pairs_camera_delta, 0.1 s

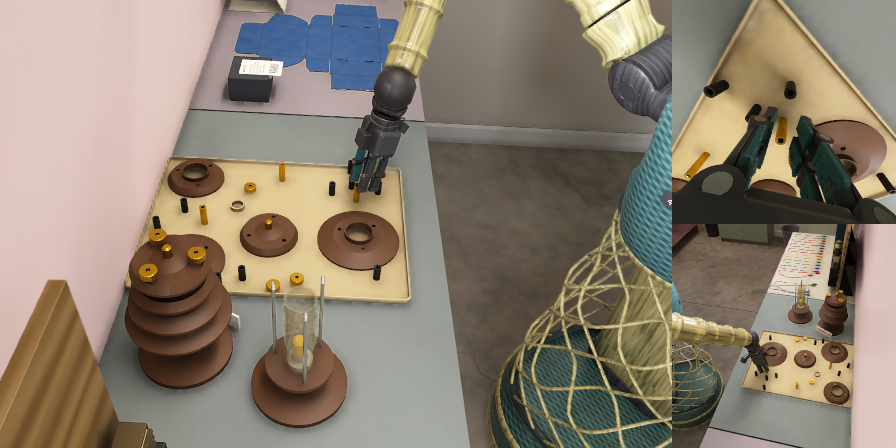R 65 -101 1421, -24 76 60, 41 64 -65, 28. Base. Camera 1765, 5 -72 -69

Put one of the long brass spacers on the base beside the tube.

position x=-1 y=+7 z=+7 grip=-7 | base forward=+0 left=+0 turn_left=+0.0
